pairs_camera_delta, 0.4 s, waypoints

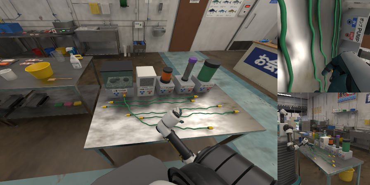R 298 187 662, 78 47 42, -14 -51 85, 22, tips 15 21 124, 15 73 125, 6 43 74, -10 41 66, -22 39 60. Base. Head -24 42. Camera 659, 1 -72 -69

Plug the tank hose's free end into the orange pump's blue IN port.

position x=-1 y=+0 z=-1 grip=+1 thumb thumb_x=+0 thumb_y=-1 thumb_z=+0 index index_x=+0 index_y=+0 index_z=+0 middle middle_x=+0 middle_y=+0 middle_z=+0 ring ring_x=+0 ring_y=+0 ring_z=+0 little little_x=+0 little_y=+0 little_z=+0 | base forward=-22 left=-68 turn_left=-4.6 | head pan=+0.1 tilt=+0.0
